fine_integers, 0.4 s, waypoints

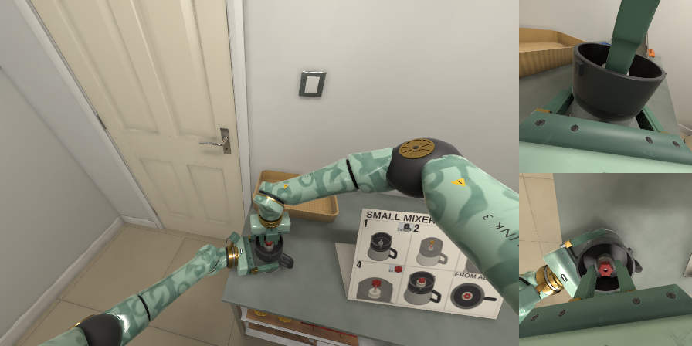R 432 -10 122, 0 0 -100, 15 -99 1, 33. L 434 -17 50, 28 -94 -20, -96 -29 1, 94. Base. Head 3 40. Camera 124 5 670, 76 4 -64, 5 -100 0
43172,-972,12188,31282,2290,68,3335,43372,-1680,5022,15902,-11689,12960,9415,0,0,0,537,6986

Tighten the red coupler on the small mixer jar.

43093,-964,12211,30512,7271,60,3335,43390,-1667,4963,15856,-11756,12833,8428,25,35,-7,555,6989
